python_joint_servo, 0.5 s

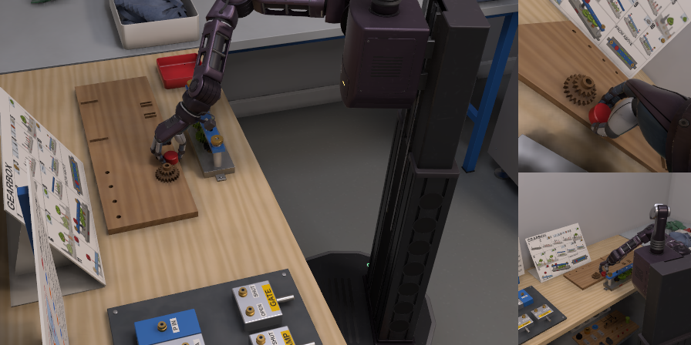R joints 92 15 -125 93 -137 46 -88, 540 24 31, 0 0 -100, 96 29 0, 28, tips 12 17 104, 20 58 106, 5 58 105, -8 34 55, -18 33 49. Torso joints 705. Base. Camera 362 1374 1131, -3 -76 -65, -100 1 3
arm.servo_j([1.599, 0.258, -2.181, 1.618, -2.393, 0.805, -1.544])
arm.gripper.move(0.028)
arm.move_thumb(0.012, 0.017, 0.104)
arm.move_index(0.020, 0.058, 0.106)
arm.move_middle(0.005, 0.058, 0.105)
arm.move_ring(-0.008, 0.034, 0.055)
arm.move_little(-0.018, 0.033, 0.049)
torso.move(0.705)
base.move(0.000, 0.000, 0.000)

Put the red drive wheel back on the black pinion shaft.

arm.servo_j([1.654, 0.272, -2.170, 1.663, -2.341, 0.824, -1.564])
arm.gripper.move(0.012)
arm.move_thumb(0.017, 0.054, 0.089)
arm.move_index(0.017, 0.038, 0.099)
arm.move_middle(0.004, 0.041, 0.098)
arm.move_ring(-0.008, 0.034, 0.051)
arm.move_little(-0.017, 0.033, 0.045)
